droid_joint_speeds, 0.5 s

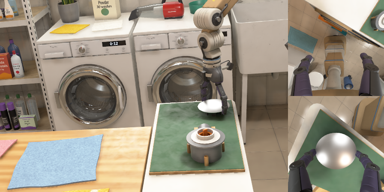R joints 86 85 -122 98 -54 -5 9, 231 -549 43, 0 0 -100, -5 100 0, 103, tips 0 -61 146, 0 59 147. L joints 115 -14 -90 90 -83 24 -74, 283 -29 292, 0 0 -100, 0 -100 0, 126, tips 0 75 146, 0 -74 147. Torso joints 635. Base. Camera 934 606 711, -33 -85 -41, -91 40 -11

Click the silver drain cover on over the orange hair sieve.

[0.12, -0.06, 0.13, 0.18, -0.26, -0.05, 0.24, 0.30, 0.000, 0.000, 0.000, 0.000, -0.002, 0.000, 0.00, 0.00, 0.00, 0.00, 0.00, 0.00, 0.00, 0.00, 0.000, 0.000, 0.000, 0.000, 0.000, 0.000, 0.000, 0.000, 0.000, 0.000]
